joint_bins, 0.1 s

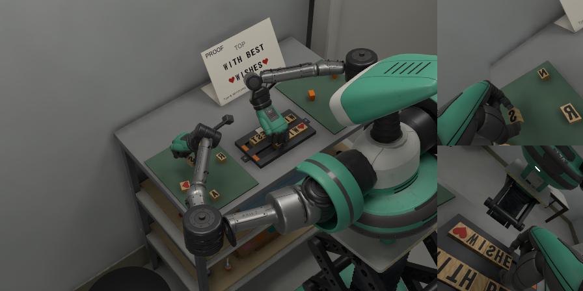R joints 92 8 -89 70 116 -105 -115, 423 25 884, 0 0 -100, -100 0 0, 21, tips 15 22 124, 15 71 125, 6 45 64, -10 42 57, -22 41 52. L joints 108 77 -104 120 58 -62 59, 516 295 917, 0 -1 -100, -99 -13 0, 13, tips 15 -26 124, 15 -63 126, 7 -44 64, -10 -41 56, -22 -42 51. Torso joints 218. Base. Camera -522 901 2315, 55 -38 -75, -61 -79 -5

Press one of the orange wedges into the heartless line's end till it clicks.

132 132 126 131 132 128 129 78 128 128 128 128 128 128 128 128 129 128 126 129 129 127 131 128 123 129 134 126 122 136 0 128 128 128 128 128 128 128 128 128 128 128 128 128 128 128 128 128 128 128
